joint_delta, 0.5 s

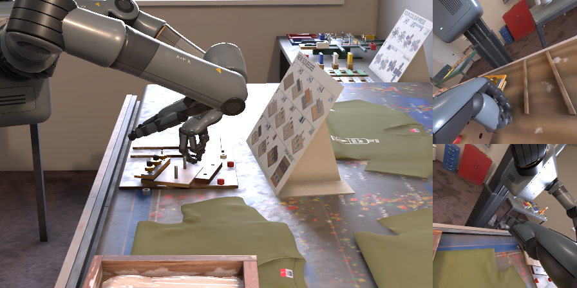R joints 64 117 -88 112 -41 84 55, 321 -350 191, -2 4 -100, -51 86 5, 28, tips 58 103 74, 33 143 96, 6 153 101, -22 145 97. L joints 85 30 -115 53 -37 85 34, 515 76 26, 0 0 -100, 98 20 0, 6, tips 17 -35 123, 24 -58 125, 6 -58 124, -13 -40 60. Torso joints 694. Base. Camera -84 -1615 657, 35 88 -32, 93 -37 0

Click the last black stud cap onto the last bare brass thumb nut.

R500501500500500500499501t500500500i500500500m500501500r500500500 L554536509602465517488494t501490497i500506498m500505498r500498496 B500500500
